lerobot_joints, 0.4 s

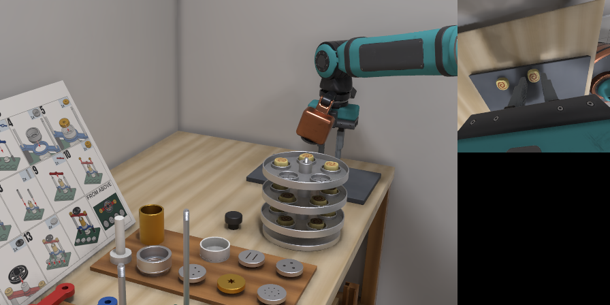R joints 58 11 92 0 77 -129, 433 -597 46, 0 0 -100, -94 33 0, 29. Camera 623 743 536, 3 -94 -35, -100 -4 2
{"j1.pos": 58.1, "j2.pos": 10.9, "j3.pos": 92.4, "j4.pos": 0.2, "j5.pos": 76.5, "j6.pos": -128.9, "grip.pos": 26}

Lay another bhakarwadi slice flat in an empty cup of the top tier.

{"j1.pos": 58.1, "j2.pos": 11.0, "j3.pos": 92.9, "j4.pos": 0.1, "j5.pos": 75.9, "j6.pos": -129.3, "grip.pos": 26}
